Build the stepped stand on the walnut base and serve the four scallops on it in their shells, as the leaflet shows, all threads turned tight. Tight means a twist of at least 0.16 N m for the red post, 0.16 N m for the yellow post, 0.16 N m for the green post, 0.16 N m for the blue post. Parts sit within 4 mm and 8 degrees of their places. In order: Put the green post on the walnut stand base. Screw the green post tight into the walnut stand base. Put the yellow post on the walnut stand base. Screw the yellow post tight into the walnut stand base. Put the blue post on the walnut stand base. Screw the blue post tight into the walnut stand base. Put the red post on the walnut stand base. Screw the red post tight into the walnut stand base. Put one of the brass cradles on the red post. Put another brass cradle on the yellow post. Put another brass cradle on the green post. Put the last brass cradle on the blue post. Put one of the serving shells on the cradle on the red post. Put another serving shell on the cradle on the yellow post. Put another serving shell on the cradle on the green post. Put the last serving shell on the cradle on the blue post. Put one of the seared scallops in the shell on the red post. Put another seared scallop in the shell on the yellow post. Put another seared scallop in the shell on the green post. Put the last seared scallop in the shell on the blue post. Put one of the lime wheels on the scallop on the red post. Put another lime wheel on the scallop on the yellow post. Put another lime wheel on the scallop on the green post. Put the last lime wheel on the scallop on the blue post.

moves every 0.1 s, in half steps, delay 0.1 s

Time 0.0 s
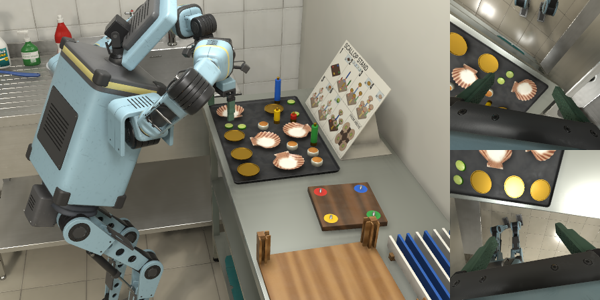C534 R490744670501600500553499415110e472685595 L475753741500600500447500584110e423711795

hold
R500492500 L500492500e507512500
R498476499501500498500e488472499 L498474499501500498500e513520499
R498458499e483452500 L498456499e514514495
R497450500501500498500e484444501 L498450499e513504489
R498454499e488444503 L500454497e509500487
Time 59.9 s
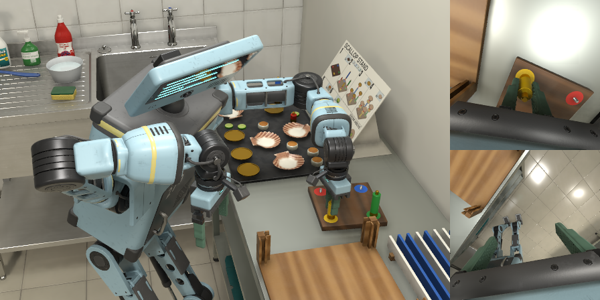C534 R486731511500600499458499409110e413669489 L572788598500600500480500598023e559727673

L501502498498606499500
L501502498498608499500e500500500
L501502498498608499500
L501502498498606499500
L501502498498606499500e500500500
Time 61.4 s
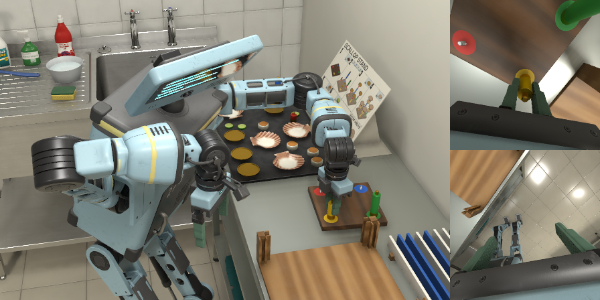C534 R486731511500600499458499409110e413669489 L572788598500600500534501406023e559727672

L498502499498606499500
L498502499498608499500e500500500
L498502499498606499500
L498502499500606500500
L498502499500608500500e500500500
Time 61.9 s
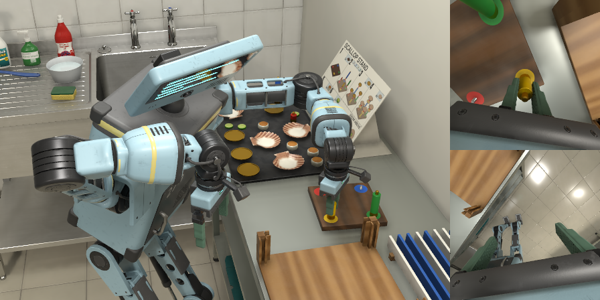C534 R486731511500600499458499409110e413669489 L572788598500600500439500420023e559727672

L500502500498598499500
L500502500500560500500
L500502500500524500500
hold
hold
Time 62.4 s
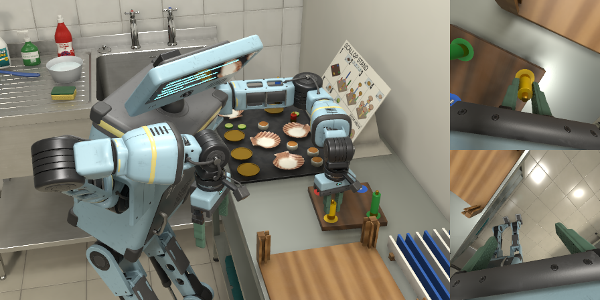C534 R486731511500600499458499409110e413669489 L572788598500600500406500467023e559727672

L500502500500498500510
L500502500500498500509
hold
hold
L500498500500492500500
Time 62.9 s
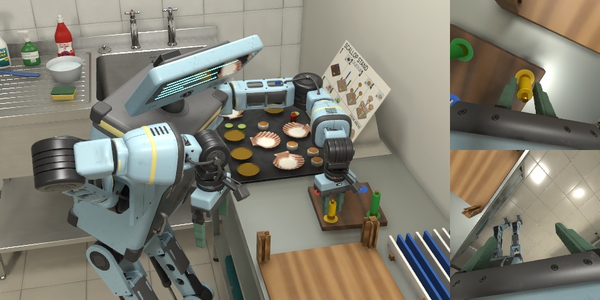C534 R486731511500600499458499409110e413669489 L572789598500600500406500466032e559727672

L500500500500454500500
L500500500500412500500e500496500
L500500500500394500500
L500498500500390500500
L500502500500390500500e500498500
